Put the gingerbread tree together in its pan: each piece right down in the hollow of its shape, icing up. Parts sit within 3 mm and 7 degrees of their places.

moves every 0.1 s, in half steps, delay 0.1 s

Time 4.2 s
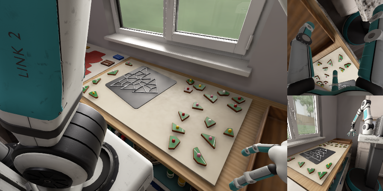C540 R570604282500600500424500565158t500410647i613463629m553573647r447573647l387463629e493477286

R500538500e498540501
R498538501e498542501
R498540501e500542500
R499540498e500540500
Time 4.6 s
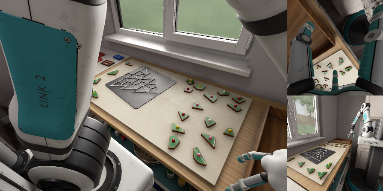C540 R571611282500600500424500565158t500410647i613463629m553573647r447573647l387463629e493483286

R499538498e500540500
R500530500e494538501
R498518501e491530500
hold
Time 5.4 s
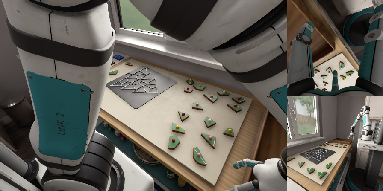C540 R570620282500600500424500565158t500410647i613463629m553573647r447573647l387463629e492494286

R499502503t500502500m499498500r501498500
R498502510t500506500m497496500r503496500
R498502526500498500500t500509500m495493500r505493500
R498504544499496498500t500510500m494492500r506492500
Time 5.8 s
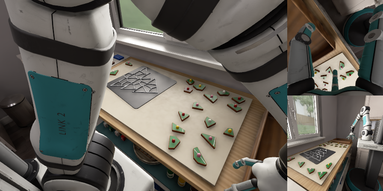C540 R570621285500600500423500564152t500416647i613463629m550568647r450568647l387463629e492494287

R498506562499496498500t500510500m494492500r506492500
R497506572500496500500t500507500m494492500r506492500
R497506576500494500500t500505500m494491500r506491500
R497508576499494498500t500505500m494491500r506491500
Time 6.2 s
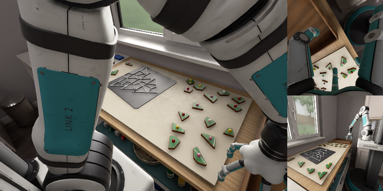C540 R570623300500600499421501561128t500427647i613463629m542558647r458558647l387463629e493494291

R495510577499494498500t500506500m494491500r506491500
R495510577t500507500m493491500r507491500
R497510576502496499500t500508500m493491500r507491500
R497510576501494497500t500508500m493491500r507491500
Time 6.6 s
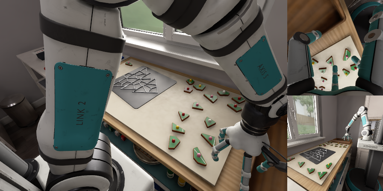C540 R569625317501600498419502558105t500435647i613463629m534547647r466547647l387463629e495495297

R497510576501494497500t500508500m493491500r507491500
R497510576502494499500t500508500m493491500r507491500
R497510576500494500500t500508500m493491500r507491500
R497510576499496498500t500509500m493490500r507490500
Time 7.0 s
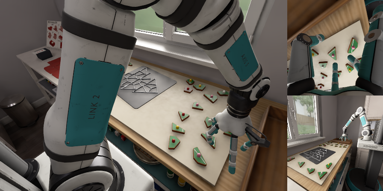C540 R569627334503600498416503555081t500445647i613463629m526537647r474537647l387463629e498497303

R494510575501496497500t500510500m493490500r507490500
R494508575502494499500t500511500m493490500r507490500
R497506576502494499500t500511499m493490499r507490499
R497506576500494500500t500511499m493490499r507490499
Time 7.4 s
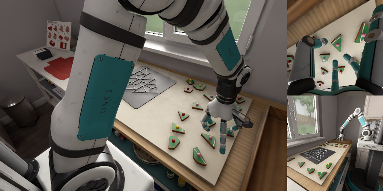C540 R568629349504600497415505552057t500456647i613463629m519527647r481526647l387463629e500500309

R496504574499496498500t500511500m496495500r504495500
R496502574501496497500t500511500m497496500r503496500
R496500574502494499500t500511500m497496500r503496500
R498500573502494499500t500511500
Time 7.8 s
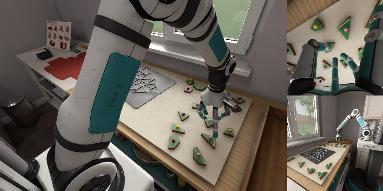C540 R567630366505600497413506549035t500470647i613463629m514519647r486519647l387463629e502504317

R498500575501494497500t500502499i499500501m498497499r502497499l501500501
R497500576499494498500t500502499i497501503m498497499r502497499l503501503
R496500574500496500500t500502500i500501500m500499500r500499500l500501500
R497502572502496499500t500502500m499499500r501499500
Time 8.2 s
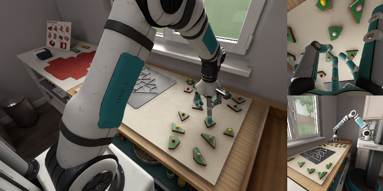C540 R567631386506600496411507544024t500477646i611464631m511515646r489515646l389464631e504510328

R497508564502496499500t500502499i499500501m499499499r501499499l501500501
R498516557501496497500t500500501i502499498m501501500r499501500l498499498
R497522542499496498500t500500501m500501500r500501500
R497522529t500502500i501500499m499499500r501499500l499500499
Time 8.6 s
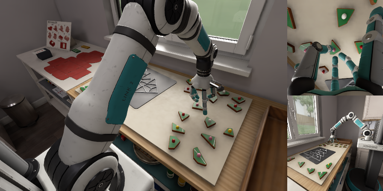C540 R566634398507600496410508542024t500478646i610464632m511515646r489515646l390464632e506515334

R500516513i498500501l502500501
R500512504t500501500i503499497m501501501r499501501l497499497
Ri504499496l496499496
Ri504499497l496499497
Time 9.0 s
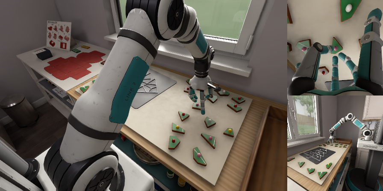C540 R566638401507600496409508541023t500479646i609465633m511516647r489516647l391465633e507519338

Ri504499496m501501500r499501500l496499496
hold
Ri502499498l498499498
hold
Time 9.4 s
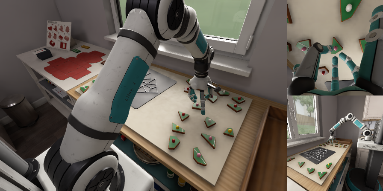C540 R566637401507600496409508541025t500479647i612464630m512516647r488516647l388464630e507518338

hold
R500496496
hold
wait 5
R496508502
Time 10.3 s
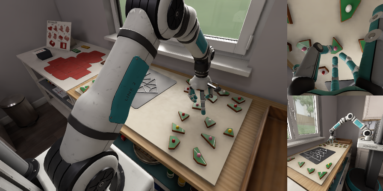C540 R566637400507600496409508541025t500479647i613463629m512517647r488517647l387463629e507518338

R496516505t500502500m499499500r501499500
R497520504t500501500m500499500
R500522500t500503499i498501502m498497499r502497499l502501502
R501524497t500501500i500500499m499499500r501499500l500500499
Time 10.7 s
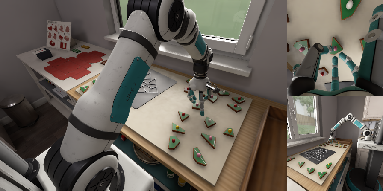C540 R566641402507600496409508541023t500480647i613463629m512516647r489516647l387463629e508521340

R501522497t500501500i500500499m499499500r501499500l500500499
R498518496t500503499i497501502m499498499r501498499l503501502
R499510498t500499500i501500499m501500500r499500500l499500499
R501506497t500502499i500500501m499498499r501498499l500500501
